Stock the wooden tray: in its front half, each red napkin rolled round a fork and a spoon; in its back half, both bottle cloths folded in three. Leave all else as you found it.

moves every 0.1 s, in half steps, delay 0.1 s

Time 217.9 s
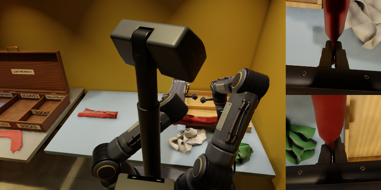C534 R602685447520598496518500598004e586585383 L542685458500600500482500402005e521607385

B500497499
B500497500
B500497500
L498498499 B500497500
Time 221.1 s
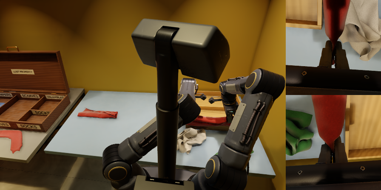C534 R613685445520598496518500598004e597585381 L553685456500600500482500402005e532607383

B500495500
B500495500
B500495500
B500495500
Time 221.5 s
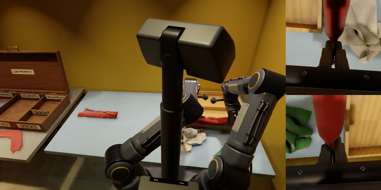C534 R616685444520598496518500598004e600585380 L556685456500600500482500402005e535607382

B500495500
B500496500
B500496500
B500496500
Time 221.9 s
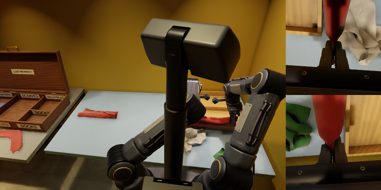C534 R618685444520598496518500598004e601585380 L557685455500600500482500402005e536607382

B500497500
B500497500
B500497500
B500497500
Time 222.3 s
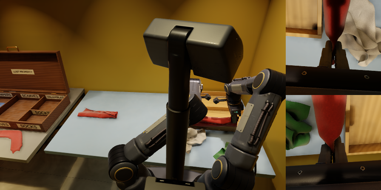C534 R619685444520598496518500598004e603585380 L559685455500600500482500402005e538607382

hold
B500499500
B500499500
hold
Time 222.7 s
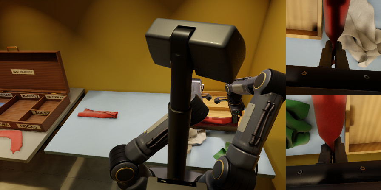C534 R620685443520598496518500598004e603585380 L559685455500600500482500402005e539607382

hold
B500499500
B500497500
B500495500
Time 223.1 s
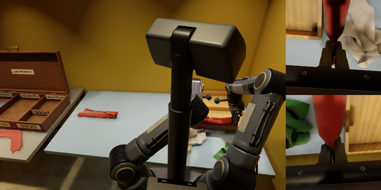C534 R620685443520598496518500598004e604585380 L560685455500600500482500402005e539607382

B500493500
B500492500
B500491500
B500491500
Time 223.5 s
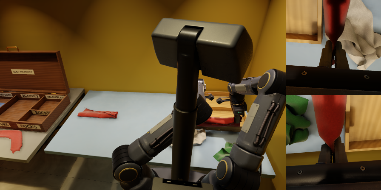C534 R623685443520598496518500598004e606585379 L563685454500600500482500402005e542607381

B500491500
B500492500
B500493500
B500495500
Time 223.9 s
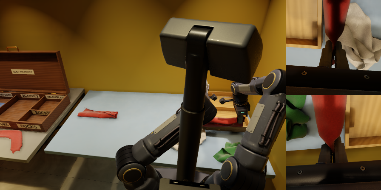C534 R627685442520598496518500598004e610585379 L567685454500600500482500402005e545607380

hold
hold
hold
R500504500 L500504500
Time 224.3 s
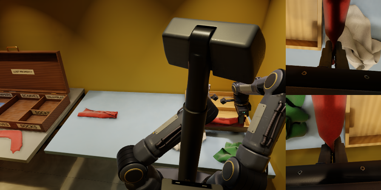C534 R628685442520598496518500598004e611585378 L567685453500600500482500402005e547607380

R502512501 L502512501
R502520505 L503522503
R503524510 L504526508
R505524515 L505526515
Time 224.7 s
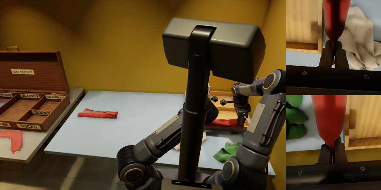C534 R628689443520598496518500598004e612586380 L568689454499600500482500402005e548609381

R504522518 L506524517
R504518523 L504518523
R503512527 L503512527
R502510529 L502510529
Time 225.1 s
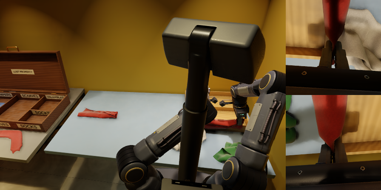C534 R630694448520598496518500598004e613590386 L570694459499600500482499402005e549613386

R503508531 L502508529
R503508531 L503508531
R504508529 L503510531
R504514525 L502514524
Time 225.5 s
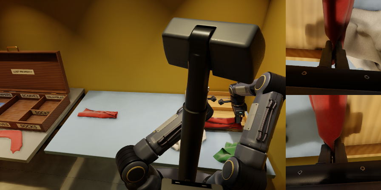C534 R631696455520598496518500598004e613594391 L571696466499600500482499402005e548618393

R502520518 L502522518
R500526511 L500526511
R499528504 L498530506
R498530499 L497532501
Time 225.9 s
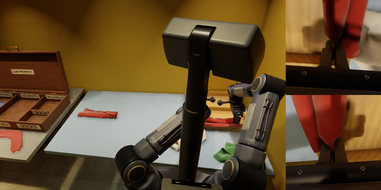C534 R632702459520598496518500598004e613599396 L572701470499600500482499402005e548622397

R498530499 L498530499
R498524499 L499524497
R499514497 L499516497
R499506497 L499506497
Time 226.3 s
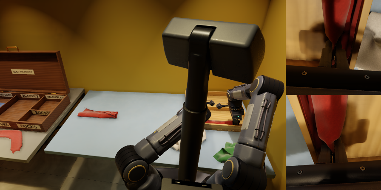C534 R632708459520598496518500598004e614602399 L572708470500600500482500402005e549626398

L496500499
hold
hold
R498502499 L498502499
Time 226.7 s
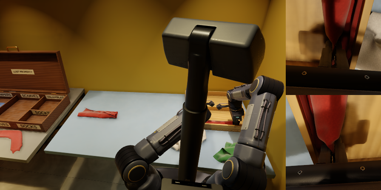C534 R632708459520598496518500598004e614602399 L571708470500600500482500402005e549626398

L498504499
R498502499
hold
hold
hold
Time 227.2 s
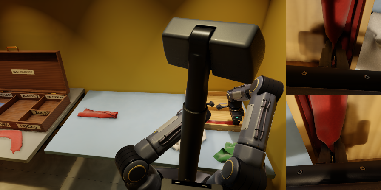C534 R632709459520598496518500598004e614603399 L572709470500600500482500402005e549626399

R497500497500500500515 L499502497500500500515
hold
hold
hold
hold
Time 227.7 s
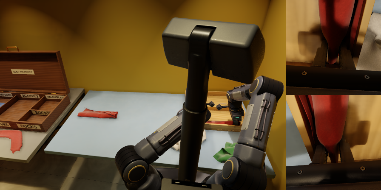C534 R632709459520598496518500598019e614603399 L572709470500600500482500402020e549626399

hold
R498488499 L496488499
R498474499 L496476499
R496458500 L498460499
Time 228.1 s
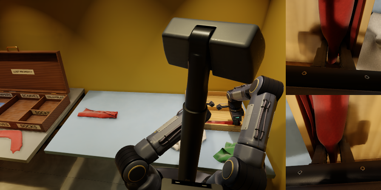C534 R632708459520598496518500598019e614602399 L572708470500600500482500402020e549626398

R495446502 L500448500
R492440505 L499444502
R489442507499500502508 L496444505500500500507
R486444510500500504500 L490446509
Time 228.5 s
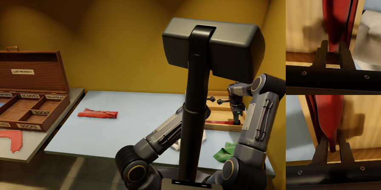C534 R631698460520598496518500598019e613598395 L572698470500600500482500402020e547622398

R482446513502500507518 L484448513500500500518
R477448517502500511500 L481450516
R475452521503500514522 L478454519501500498530
R474454522503500516500 L474456522
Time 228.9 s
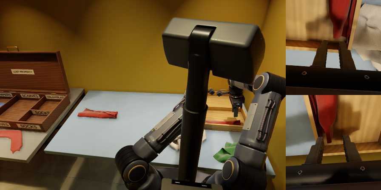C534 R627685463513599498518500598044e612595393 L569686474500600500482500402024e543617400

R473458522502500518506 L473460522500500500525
R476468519503500514500 L478470518
R482478513503500510500 L484480513
R490488505 L489488507
